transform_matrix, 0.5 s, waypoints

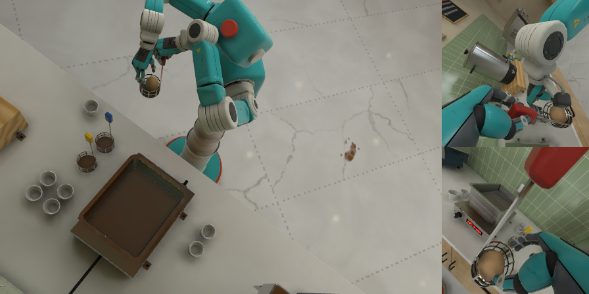R 292 -1 289, -23 21 -95, 68 73 0, 41, tips 10 5 82, 16 56 83, 5 56 83, -6 27 42, -14 26 38. L 258 9 411, 4 -1 -100, -97 26 -4, 9, tips 10 -20 82, 13 -40 83, 3 -40 83, -8 -33 80, -19 -34 73. Camera 414 584 1295, -28 -31 -91, -96 18 23
right matrix: -0.697 0.680 -0.225 0.292 0.649 0.733 0.206 -0.001 0.305 -0.003 -0.952 0.289; gripper: 0.041; thumb: 0.010 0.005 0.082; index: 0.016 0.056 0.083; middle: 0.005 0.056 0.083; ring: -0.006 0.027 0.042; little: -0.014 0.026 0.038
left matrix: -0.257 -0.966 0.038 0.258 -0.966 0.257 -0.011 0.009 0.000 -0.040 -0.999 0.411; gripper: 0.009; thumb: 0.010 -0.020 0.082; index: 0.013 -0.040 0.083; middle: 0.003 -0.040 0.083; ring: -0.008 -0.033 0.080; little: -0.019 -0.034 0.073

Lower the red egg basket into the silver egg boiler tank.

right matrix: -0.698 0.680 -0.226 0.345 0.648 0.733 0.206 -0.015 0.305 -0.003 -0.952 0.318; gripper: 0.050; thumb: 0.010 0.001 0.082; index: 0.016 0.061 0.083; middle: 0.005 0.061 0.083; ring: -0.006 0.027 0.043; little: -0.014 0.026 0.039
left matrix: -0.257 -0.966 0.039 0.259 -0.966 0.257 -0.011 0.009 0.000 -0.040 -0.999 0.411; gripper: 0.000; thumb: 0.010 -0.034 0.077; index: 0.013 -0.030 0.079; middle: 0.003 -0.034 0.081; little: -0.018 -0.035 0.073
